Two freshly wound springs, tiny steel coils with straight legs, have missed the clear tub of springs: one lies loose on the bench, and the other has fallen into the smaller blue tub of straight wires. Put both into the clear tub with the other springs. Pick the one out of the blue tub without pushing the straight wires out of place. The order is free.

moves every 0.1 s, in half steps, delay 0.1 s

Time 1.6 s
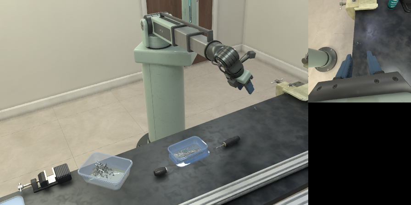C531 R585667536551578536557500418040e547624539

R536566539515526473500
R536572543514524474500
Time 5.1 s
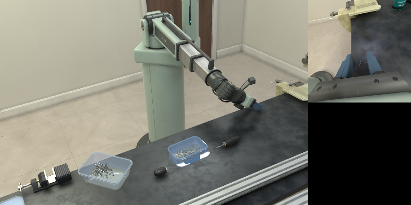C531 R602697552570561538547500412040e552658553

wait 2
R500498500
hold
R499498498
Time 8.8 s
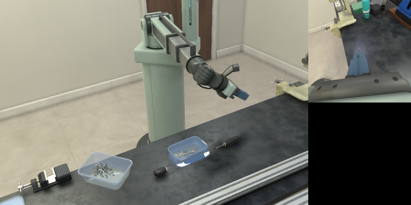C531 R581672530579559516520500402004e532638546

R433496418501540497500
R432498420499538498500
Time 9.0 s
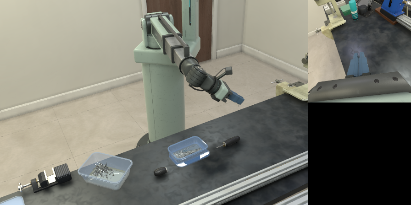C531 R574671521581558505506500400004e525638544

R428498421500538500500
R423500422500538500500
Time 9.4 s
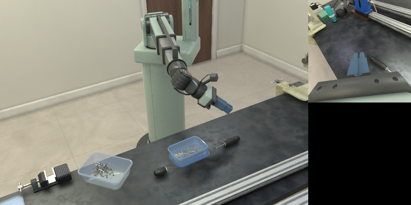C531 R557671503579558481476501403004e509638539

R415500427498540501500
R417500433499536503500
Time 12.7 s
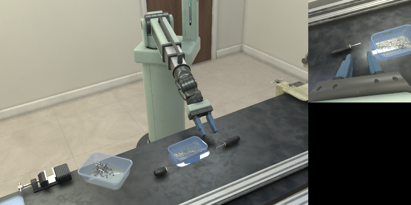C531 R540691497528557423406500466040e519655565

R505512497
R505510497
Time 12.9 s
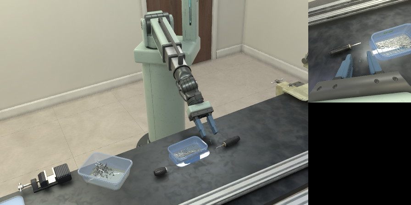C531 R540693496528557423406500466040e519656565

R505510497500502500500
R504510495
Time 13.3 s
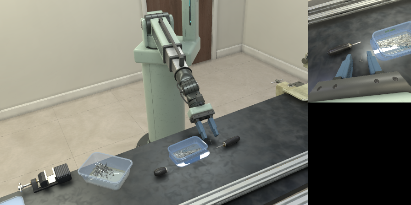C531 R541695495527557423406500467040e520658564

R505510497498502501500
R504510495
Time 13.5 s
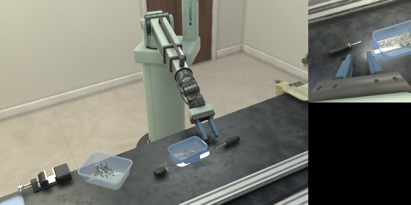C531 R541696495527557423406500467040e521659564

R502508499500500500500
R500506500
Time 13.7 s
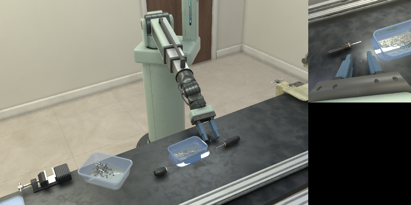C531 R542696495526557422405500468040e521660564

R500500500500500500500
hold
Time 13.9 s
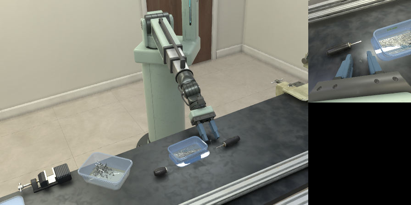C531 R542697495527557422405500467040e521660564

hold
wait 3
R498498501
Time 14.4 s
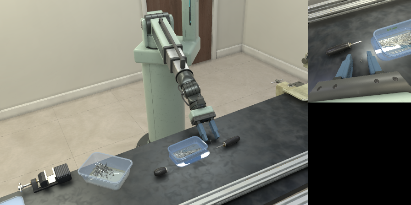C531 R542697495527557422405500468040e521660564

hold
hold
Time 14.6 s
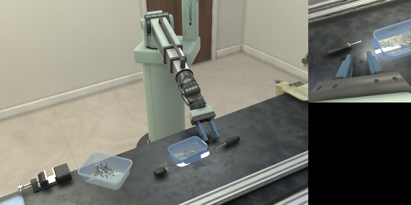C531 R541696495527557422405500468040e521660564

hold
R500498500500500500466
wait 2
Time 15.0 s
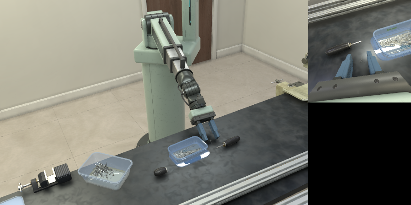C531 R541696495527557422405500468040e521659564

hold
hold
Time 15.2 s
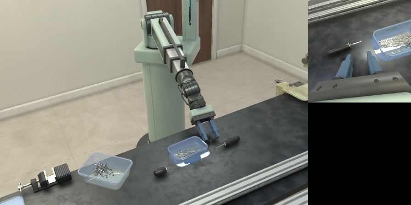C531 R541696495527557422405500468036e521659564

hold
hold
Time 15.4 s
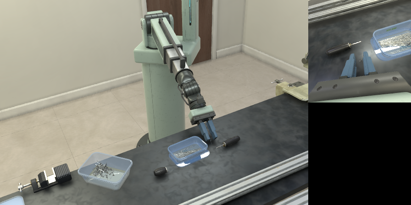C531 R541696495527557422405500468018e521659564

hold
hold
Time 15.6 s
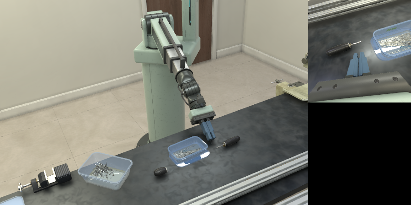C531 R541696495527557422405500468004e521659564

hold
R499494503
R499482506
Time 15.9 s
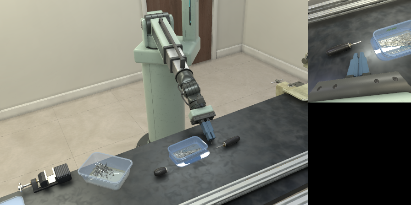C531 R541696495527557422405500468004e521659564

R498468508
R497462509
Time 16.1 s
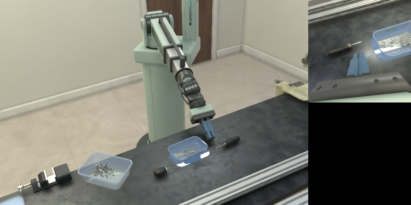C531 R541695495527557422405500468004e521658564

R497464507
R496472505
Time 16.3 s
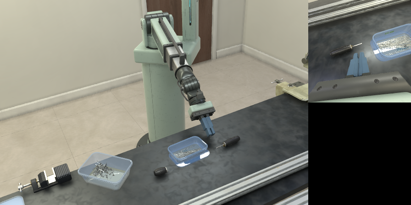C531 R541691496527557422405500468004e521655565

R499482503
hold
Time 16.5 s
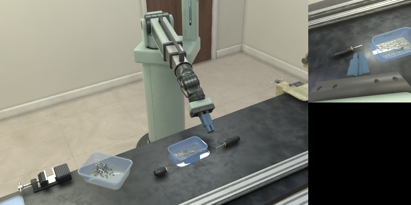C531 R541688497527557422405500468004e521652566

hold
R500500500
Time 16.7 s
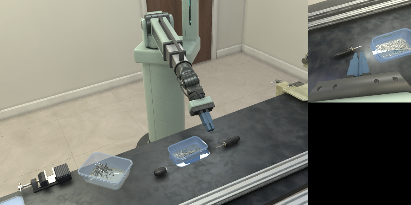C531 R541687497527557422405500468004e521651566

hold
R496490501
R486474500500498500500
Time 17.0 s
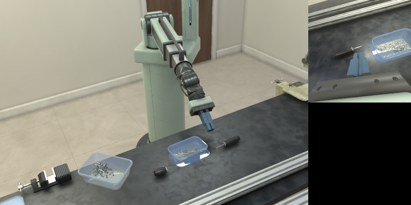C531 R540686497527557422405500468004e520651566

R468454492
R448440480
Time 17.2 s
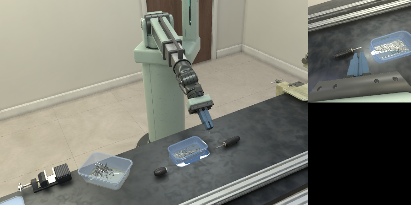C531 R539683497527557422406500467004e519649566

R429440463499502498500
R416452450499504498500
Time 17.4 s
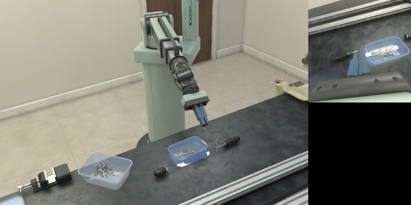C531 R531675493527557422406500467004e512642563

R409472440497508499500
R405484434497512499500
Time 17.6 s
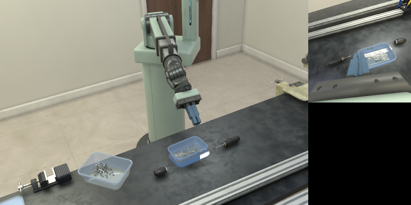C531 R524672489526556422405500468004e509640560

R406494435500512500500
R402496436500512500500
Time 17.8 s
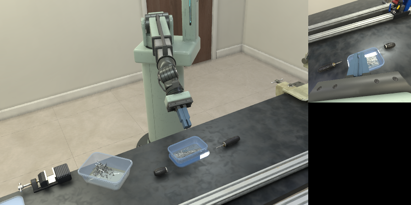C531 R514671482523556420404500472004e502639555

R401500439503514501500
R398500441504514502500
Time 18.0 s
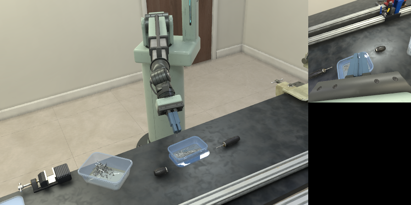C531 R504671476520556420403501476004e495639549

R401500446507514503500
R395502448511514502500
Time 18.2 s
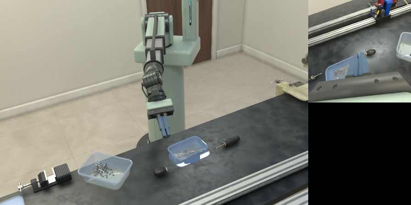C531 R494671470516558420402500481004e488638543

R397504451513514501500
R394504453514514503500
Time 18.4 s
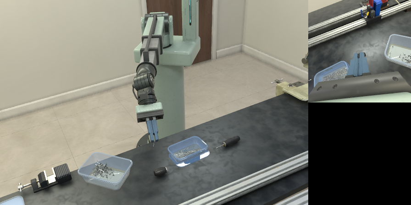C531 R481671463511562422401501487004e477636533

R395504455517514503500
R396506459518514502500
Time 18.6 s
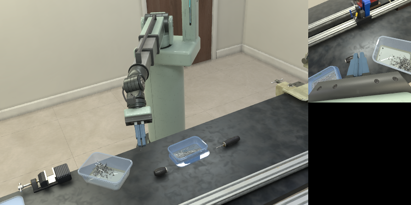C531 R473672460507565424400500490004e473635530

R397520461520512501500
R406540464523510502500
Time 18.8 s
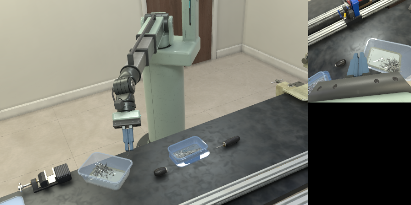C531 R459673455503571430400500496004e462633520

R427560467527510501500
R453574474527506501500
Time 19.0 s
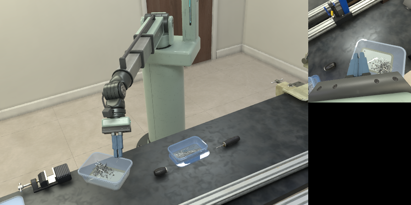C531 R452677452501576435400500499004e459634516

R481574482522502500500
R492570488519502499500
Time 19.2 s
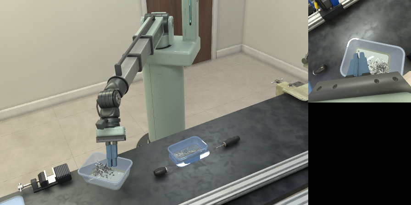C531 R448687449500582443400501500004e453639506

R500552493514502500500
R501536494510500501500
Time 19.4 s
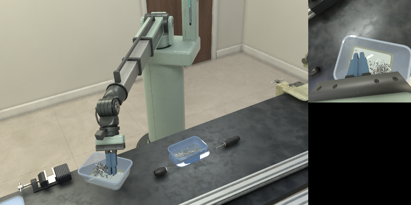C531 R448692449500585447400501501004e453641504

R501522497506500501500
R500510500503500501500
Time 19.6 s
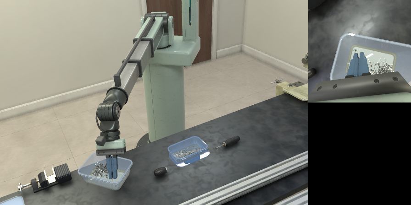C531 R448695448500587450400500501004e453645501

hold
hold
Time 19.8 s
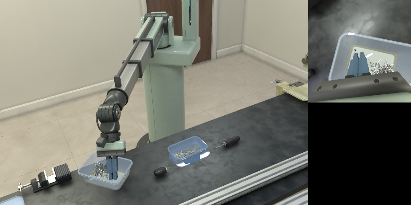C531 R448696448500587450400500501004e454645501

hold
R500500500500500500518
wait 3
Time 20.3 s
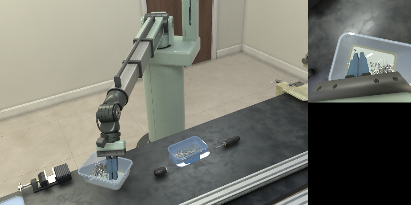C531 R448696448500587450400500501004e454645501

hold
hold
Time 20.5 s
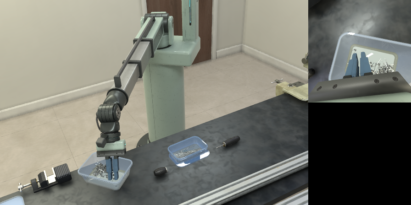C531 R448696448500587450400500501019e454645501

hold
hold
